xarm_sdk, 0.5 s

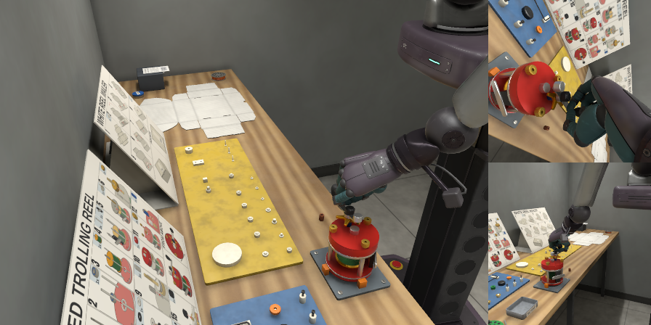R 344 192 134, 6 -50 -87, 99 12 0, 0, tips 17 42 105, 19 52 110, 7 45 64, -10 43 56, -22 41 51. Base. Camera 630 773 614, -11 -84 -53, -99 15 -3
arm.set_servo_cartesian([343.9, 192.2, 133.5, -179.9, 29.9, 96.8])
arm.set_gripper_position(0)
arm.move_thumb(16.7, 41.9, 104.8)
arm.move_index(18.9, 52.5, 109.5)
arm.move_middle(6.6, 44.8, 63.6)
arm.move_ring(-10.3, 42.8, 56.4)
arm.move_little(-21.9, 41.3, 51.4)
base.move(0.0, 0.0, 0.0)

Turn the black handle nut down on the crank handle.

arm.set_servo_cartesian([359.4, 213.0, 133.1, -179.9, 30.0, 96.9])
arm.move_thumb(17.3, 42.7, 105.4)
arm.move_index(19.5, 48.5, 106.7)
arm.move_middle(6.6, 44.2, 67.7)
arm.move_ring(-10.0, 41.8, 60.4)
arm.move_little(-20.9, 40.3, 54.4)
base.move(0.2, -0.2, -0.1)
